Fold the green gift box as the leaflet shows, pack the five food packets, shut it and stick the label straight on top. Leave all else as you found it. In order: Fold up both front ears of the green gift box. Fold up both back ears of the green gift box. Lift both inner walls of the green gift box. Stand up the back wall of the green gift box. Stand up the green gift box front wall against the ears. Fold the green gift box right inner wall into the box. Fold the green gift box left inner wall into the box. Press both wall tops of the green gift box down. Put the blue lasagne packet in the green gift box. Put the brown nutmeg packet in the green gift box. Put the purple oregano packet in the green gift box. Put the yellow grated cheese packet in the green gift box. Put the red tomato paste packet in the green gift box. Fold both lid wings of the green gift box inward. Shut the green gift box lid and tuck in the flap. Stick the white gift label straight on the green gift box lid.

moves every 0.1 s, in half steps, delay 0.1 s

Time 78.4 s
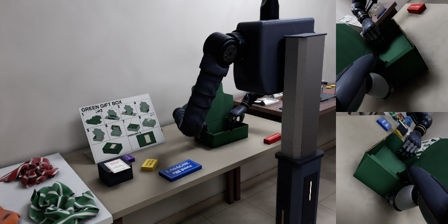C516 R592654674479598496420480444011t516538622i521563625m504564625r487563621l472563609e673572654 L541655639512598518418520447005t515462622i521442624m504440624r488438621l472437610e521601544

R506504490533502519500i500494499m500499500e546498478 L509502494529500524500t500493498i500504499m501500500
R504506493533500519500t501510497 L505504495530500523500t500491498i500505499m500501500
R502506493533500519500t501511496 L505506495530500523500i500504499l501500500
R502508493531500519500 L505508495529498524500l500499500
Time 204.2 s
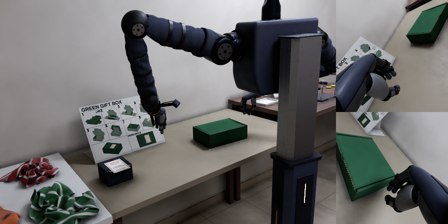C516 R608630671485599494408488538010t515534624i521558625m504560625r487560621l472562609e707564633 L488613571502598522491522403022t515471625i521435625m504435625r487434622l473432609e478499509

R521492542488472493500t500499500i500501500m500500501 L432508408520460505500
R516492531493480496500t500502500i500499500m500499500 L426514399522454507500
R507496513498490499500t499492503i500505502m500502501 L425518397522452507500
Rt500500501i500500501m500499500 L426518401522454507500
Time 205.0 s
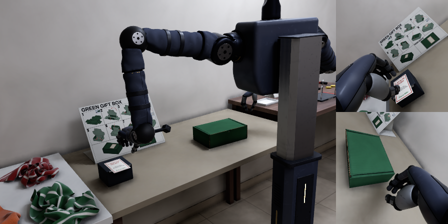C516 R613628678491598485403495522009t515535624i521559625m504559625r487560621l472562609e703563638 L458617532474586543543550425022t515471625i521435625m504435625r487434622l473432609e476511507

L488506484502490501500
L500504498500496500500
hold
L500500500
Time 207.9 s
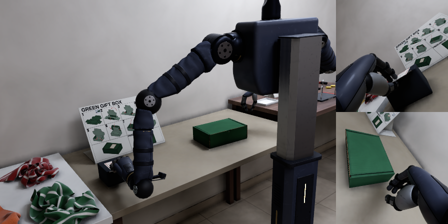C516 R613628679491598485403495522010t515535624i521559625m504559625r487560621l472562609e703563638 L445643538452553570530585456003t515462625i521443625m504444626r487445622l473443609e482566515

Lt500495498i500501499m500503498l500504500
Lt501489496i500503498m500505498
Lt501484494i500506497m500506497r501503499
Lt501484494i499507497r501504498
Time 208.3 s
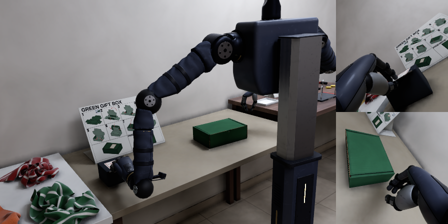C516 R613628679491598485403495522010t515535624i521559625m504559625r487560621l472562609e703563638 L445643538452553570530585456001t515461625i521445625m504445626r487447622l473448610e482566515

Li499507497m501507497
Lt501487495
hold
Lm500506498
L500500502
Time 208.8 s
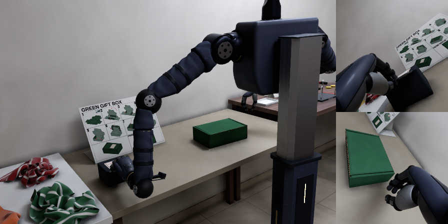C516 R613628679491598485403495522010t515535624i521559625m504559625r487560621l472562609e703563638 L445643539452553570529585456000t515458624i521446625m504445626r488447622l473449609e482566515

L500496502
L500490500
L500484500
L502476500
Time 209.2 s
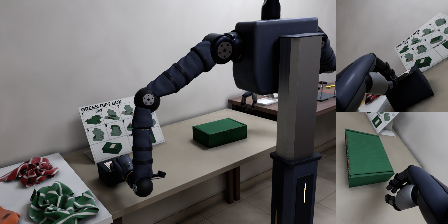C516 R613628679491598485403495522010t515535624i521559625m504559625r487560621l472562609e703563638 L445641539452553570530585456000t515458624i521446624m504446626r488448622l473449609e481564515

L502468500
L500462500
L500456500
L500448500
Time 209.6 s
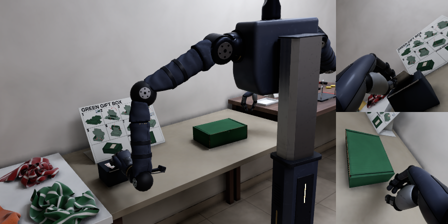C516 R613628679491598485403495522010t515535624i521559625m504559625r487560621l472562609e703563638 L446635539452553570530585456000t515457623i521446624m504447625r488451621l473449609e478557514

L500440500
L500436500
L500434500
L514448513
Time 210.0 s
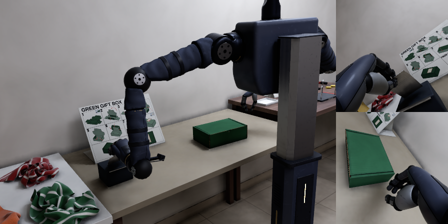C516 R613628679491598485403495522010t515535624i521559625m504559625r487560621l472562609e703563638 L446622539452554570530584456000t515457623i521446624m504447625r488451620l473449609e474543512

L540476537
L562496559502502500500
L573500569500504502500t501489497i500507498r500499500
L577500570500504500500
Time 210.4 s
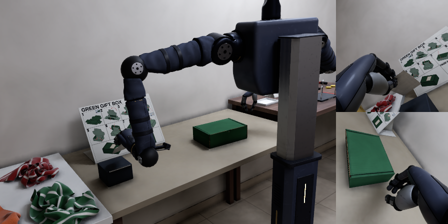C516 R613628679491598485403495522010t515535624i521559625m504559625r487560621l472562609e703563638 L453615546452553570530585456000t515457623i521446624m504447625r488451620l473449609e473535510

L579500571
L579502571502504500500
L577502572
L577502572500504500500
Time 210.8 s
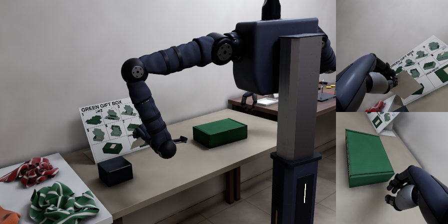C516 R613628679491598485403495522010t515535624i521559625m504559625r487560621l472562609e703563638 L471615562454553571529585456000t516456624i521445625m504446626r488450621l473449609e473538512

L577500572
L575500572i499509497r500499500e502546526
L577500570500504500500
L577500572
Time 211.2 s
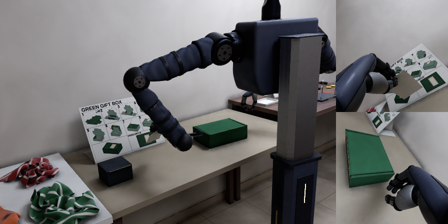C516 R613628679491598485403495522010t515535624i521559625m504559625r487560621l472562609e703563638 L488616578454553571528585455000t516456624i521445625m504446626r488450620l473449609e474547516

L577500572
L577500572502502500500
L577500570500504500500e520564547
R485498498502492500500 L577500570500504500500
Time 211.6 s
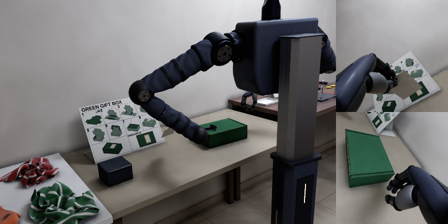C516 R613628679491598485403495522010t515535624i521559625m504559625r487560621l472562609e703563638 L505616593456553572528585455000t515457624i521446625m504446626r488449621l473449609e477560523

R459496492505478497500 L577500572
R435494485511462495500 L575502572500502500500
R419492481515452494500 L575502572500504500500e540560560
R415492480515450494500 L577500570e548558552
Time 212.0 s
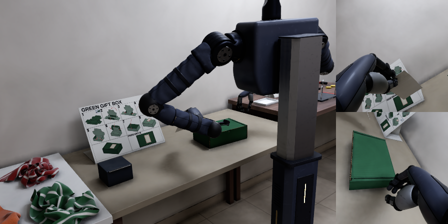C516 R605627677495599488400496506010t515535624i521559625m504559625r487560621l472562609e696565642 L522616609457553573526585454000t515457624i521446625m504446626r488449621l473449609e484575534

R417492481515452494500 L577500570e557560539
R430494484513458495500 L577500570500502498500e559554545
R445494487509468496500 L579500569500504500500e559546557
R465496492506480499500 L579498571500504500500e560540561
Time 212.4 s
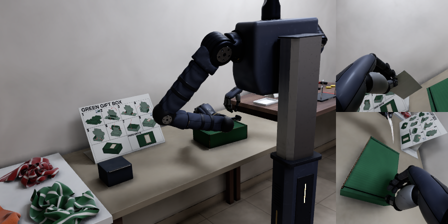C516 R587626673502600498405502470010t515535624i521559625m504559625r487560621l472562609e678568650 L539616625458553574526585454000t515457624i521446625m504446626r488449621l473449609e496588545

R486498495504492499500 L577500572e565534562
L574500568500502500500e566528560
R502498500500500500500 L572498565500504500500e563520555
L561500555e555514546
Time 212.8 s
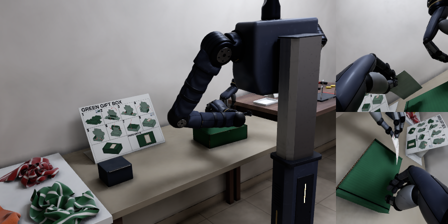C516 R583626672504600502408504461010t515535624i521559625m504559625r487560621l472562609e673567651 L556616641459553574525585453000t515457624i521446625m504446626r488449621l473449609e510596559

L548500544
R498500500 L529500528
L513498511
hold
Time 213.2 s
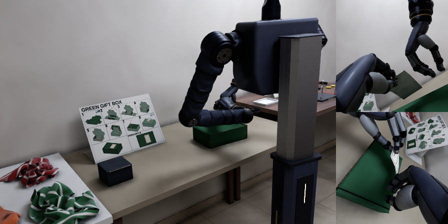C516 R583626673504600502408504461010t515535624i521559625m504559625r487560621l472562609e673568651 L567616651460553575525585453000t515457624i521446625m504446626r488449621l473449609e521598567

hold
hold
L500518498500502500500t500490496i499509496
L500538498
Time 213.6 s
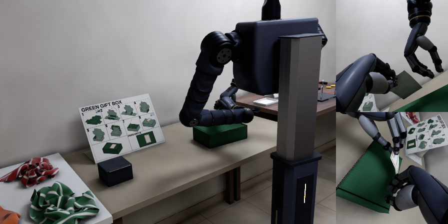C516 R583626672504600502408504461010t515535624i521559625m504559625r487560621l472562609e673568651 L568616651460553575525585453000t515457624i521446625m504446626r488449621l473449609e521598567

L504550491
L508552484e517508494
L511550479
L511546479
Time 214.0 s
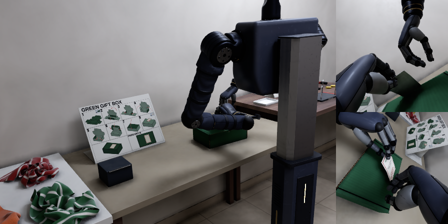C516 R583626672504600502408504461010t515535624i521559625m504559625r487560621l472562609e673568651 L569626649461553575524585453000t515457624i520446625m504446626r488449621l473449609e524600565

L510538483
L507530488
L503516495
hold
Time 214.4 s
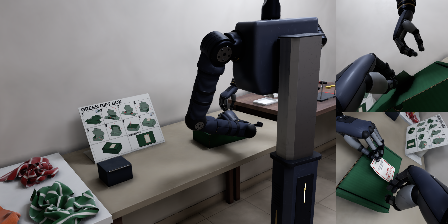C516 R583626672504600502408504461010t515535624i521559625m504559625r487560621l472562609e673567651 L571634645461553575524585453000t515457624i520446625m504446626r488449621l473449609e528602563

hold
R474512486 L501500498500502500500
R446524472 L503500495500504500500
R427534462 L502500493500506500500
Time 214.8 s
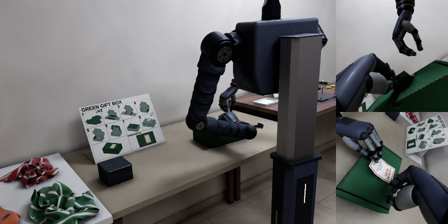C516 R581627672503600502408504461010t515535624i521559625m504559625r487560621l472562609e671568651 L571635645461553575524585453000t515457624i520446625m504446626r488449621l473449609e528602563

R423538463500502500500 L501500494
R437540468 L500500498500502500500
R457538478e461514493
R481534488
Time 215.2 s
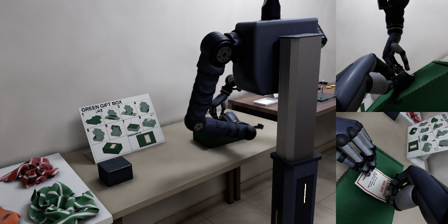C516 R565635664504600501408504462010t515535624i521559625m504559625r487560621l472562609e658574650 L571635644463553577522585452000t515457624i520446625m504446626r488449621l473449609e527602562

R495526497 Lt501493497i500506497m500503498
R500516500 L500498502t500498499i500502499m500501499
L499496504498500499500t500501500i500499500m500499500r500499500l500499500
R504512501i500502501 L496494507488500493500t500502500i500497500m500498500r500497500l500497500
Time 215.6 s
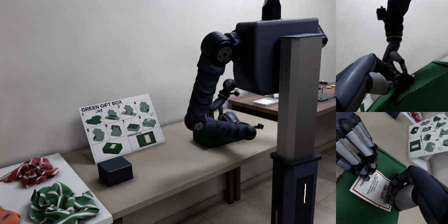C516 R562639662503600501408503462008t515534624i521557625m504558625r487560621l472562609e655575649 L571635644463553577522585452000t515458624i520446625m503446626r488449621l473449609e526602562

R504512501i500503501m500503501 L495494512476498487500t500503500i500496500m500497500r500496500l500496500e480492503
L494496510469498485500t500504500i500495500m500495500r500495500l500495500
Ri500504501m499503501 L496498509469498485500t500512500i500491501m500491500r500491501l500490500
L496502507469498485500t500513500i500494501r500491501l500492500
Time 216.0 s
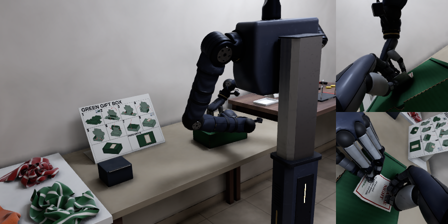C516 R562639662503600501407503462009t515534624i521557625m504558625r487560621l472562609e655575649 L571634645468567567529575440004t515461624i520442625m504443626r488445620l473445609e523601563

Rm499503502 L496502507469500485500t500512500l500493500
Ri501505502m500503502 L496502507470500487500t500508500i501500500r499497500l500495500
L496504507472498486500e493494512
Rm500504502 L496504507471498484500t499502500r500499500
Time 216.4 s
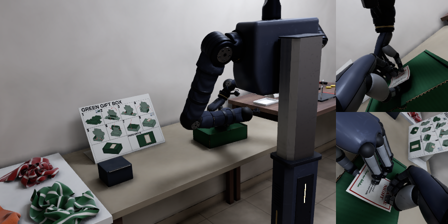C516 R562639662503600501407503462009t515534624i521557625m504558625r487560621l472562609e655575649 L570635646475583549537555425024t516475624i520436626m504435626r488436621l473435609e522600563

Ri501506502 L498502507469498485500t499500500
L498504507469498485500t499498500
Rm500504502 L498504507472500486500t499497500e505500505
Ri500507501 L497502505482500492500t500497500
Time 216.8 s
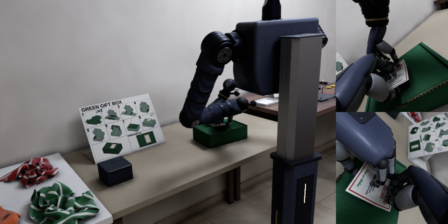C516 R562639663503600501407503462009t515534624i521558625m504559625r487560621l472562609e655575649 L570636646485595529543533416025t515475624i521436625m503435626r488435621l473433609e521599565

Rm500504502 Lt500497501
Ri500507502 Lt500497501
Lt500497500
hold
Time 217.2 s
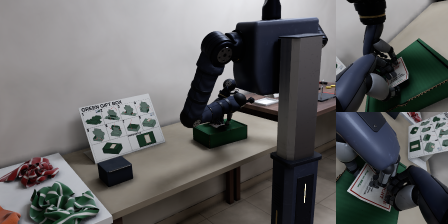C516 R562639663503600502407503462010t515534624i521559625m504559625r487560621l472562609e655575649 L570637646489597521544524414022t515473625i521436625m503435626r488435621l473433609e522599566

L498502500
L501502496t501498500e505506488
L504502491e512512481
L509500485e513512478
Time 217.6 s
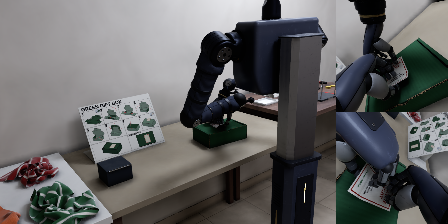C516 R562639663503600501407503462010t515534624i521559625m504559625r487560621l472562609e655575649 L570637646488597521544524414019t515470624i521436625m503435626r488435621l473433609e522600565

L510498481t500502500e513510478
Ri500507501m499504502 L510498481
R502512500 L505496480t499505500i500497500m500498500r500497500l499497500
R503502497 L486476477504496501500t500513500i500488500m500489500r500489500l500489500
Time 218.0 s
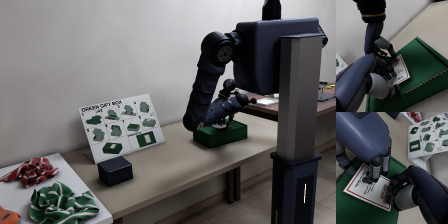C516 R563639663503600502407503462010t515534624i521559625m504559625r487560621l472562609e655575649 L572637642488597521544524414019t515470624i521436625m504435626r488435621l473433609e525602560

R505490495i500506502 L462454470507492502500t500515500i500485500m501486500r500489500l500487500
R511486479 L441448469509490504500r500489500l500489500
R519486467i500496499m501499499 L430454468512488505500e464492455
R521498460i500494498m501497498 L422460468512486507500e469494442
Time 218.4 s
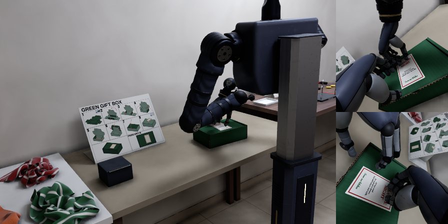C516 R564637661503600501408504462015t515534624i521566627m503563627r487560621l472562609e658575649 L565628636486596525548529417047t515484624i521422625m504422626r488423621l473420610e519601555

R520510462i500495499 L419466471512484507500t500502500i500498500m500498500r500498500l500498500
R513518476 L414474478512484507500t500505500i500495500m500495500r500495500l500495500
R504522493m500499500 L411480483512486507500t500505500
R500516500 L416486484512488507500
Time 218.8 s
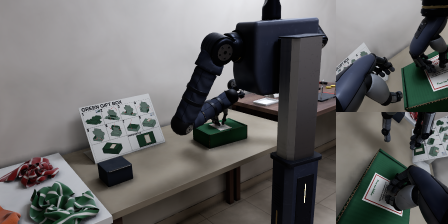C516 R568639653503600502407504462011t515534624i521560626m504560625r487560621l472562609e663576648 L547620630478592532555539426054t515487624i521418625m504419626r488418621l472415610e510598544

R502510501 L424488486510488506500
R504498499 L440490490507490504500
R509486494i500503501m500501501 L455494495505492503500
R515484476 L475498498503496503500
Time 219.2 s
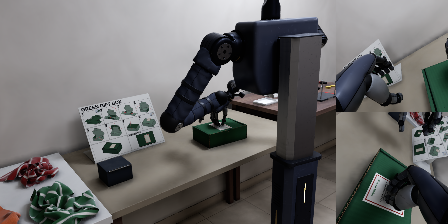C516 R568639653503600501408504462009t515534624i521558625m504559625r487560621l472562609e663577647 L530617627471588537559547434059t515490624i521416625m504416626r488416621l472413610e501592536

R521492460i501500500
R519512467i500499500
R508524484
R503520495
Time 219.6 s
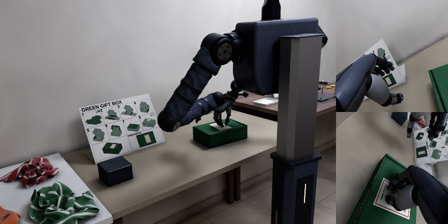C516 R571638647503600502408504462010t515534624i521560626m504559626r487560621l472562609e668577646 L527617627470587538560548436059t515490624i521416625m504416626r488416621l472413610e499591535

R502508500i500501500
R502494501
R504478501t500496500i500507500m500506500r500504500l500504500
R510456506500504500500t500487500i500514500m500514500r500510500l500510500 L500498500
